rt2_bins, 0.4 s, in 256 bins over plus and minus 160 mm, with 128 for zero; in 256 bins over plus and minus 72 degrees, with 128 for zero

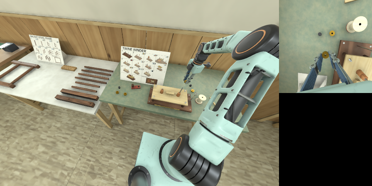R 618 -83 104, 1 0 -100, -91 -42 -1, 27. Base. Camera -11 155 692, 55 16 -82, 27 -96 0

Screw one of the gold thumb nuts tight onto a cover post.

0 81 131 153 128 128 192 255 128 128 128
